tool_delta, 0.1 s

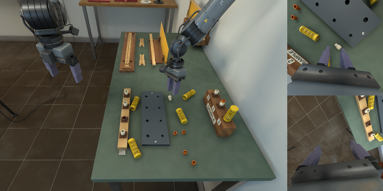R -273 355 448, 0 100 0, 95 0 -31, 94. L 156 514 548, 1 97 -25, -50 22 84, 33. Base. Camera 576, 2 71 70, 100 -3 0

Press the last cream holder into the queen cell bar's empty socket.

R500500500 L501502500512509473500 B500500500
